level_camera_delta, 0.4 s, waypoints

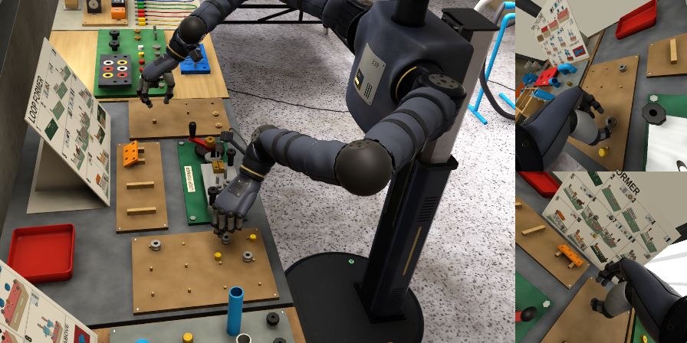R -221 778 1329, 0 100 0, -93 0 -37, 32, tips 15 24 124, 24 70 125, 7 71 125, -10 40 66, -21 39 60. L -4 845 899, 0 100 0, 62 0 78, 17, tips 16 -25 125, 15 -69 125, 6 -44 74, -10 -41 66, -21 -39 60. Base. Camera 890, 5 60 80, 100 -8 0

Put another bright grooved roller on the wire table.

R500500500500500500501t500500500i501501500m500501501r500500500l501500499 L499528500500500500503t500502500i500498500m500500500r500500500l500500500 B500500500
